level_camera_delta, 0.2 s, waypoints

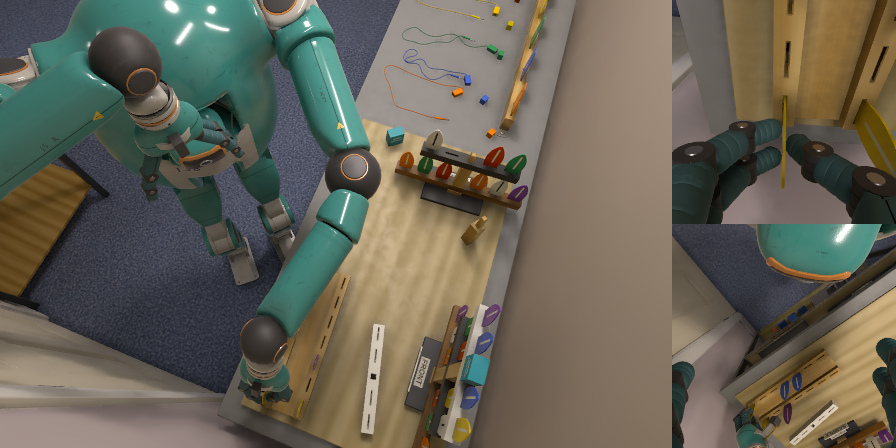R -229 604 337, 0 100 0, 82 0 57, 126, tips 0 -75 146, 12 74 147, -12 74 147. L -143 906 7, -11 94 -32, 94 0 -33, 2, tips 0 10 146, 12 -10 147, -12 -9 147. Base. Camera 985, -1 93 37, 100 1 0

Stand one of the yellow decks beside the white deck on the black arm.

R500500500 L500500500500500500498t500496500i500504500m500504500
